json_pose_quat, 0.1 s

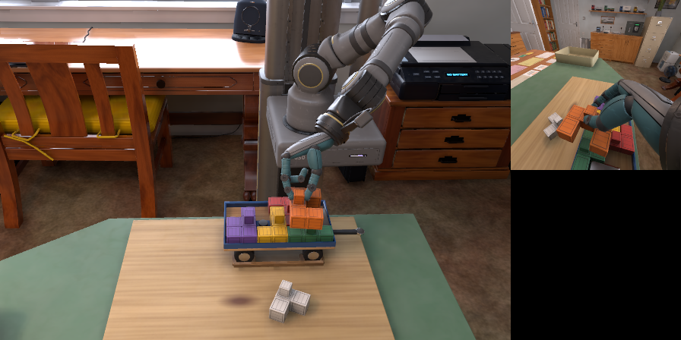R 544 -119 1027, 64 -10 -76, -17 -99 -1, 3, tips 13 26 104, 14 51 105, 5 31 59. Camera 1154 -256 1519, -81 8 -58, 8 100 2
{"arm": {"position": [0.544, -0.119, 1.027], "rotation": [0.024, 0.934, -0.083, 0.346], "gripper": 0.003, "thumb": [0.013, 0.026, 0.104], "index": [0.014, 0.051, 0.105], "middle": [0.005, 0.031, 0.059]}}

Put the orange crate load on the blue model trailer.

{"arm": {"position": [0.522, -0.140, 1.026], "rotation": [0.088, 0.904, -0.256, 0.331], "gripper": 0.000, "thumb": [0.014, 0.037, 0.101], "index": [0.015, 0.040, 0.101], "middle": [0.005, 0.032, 0.060]}}
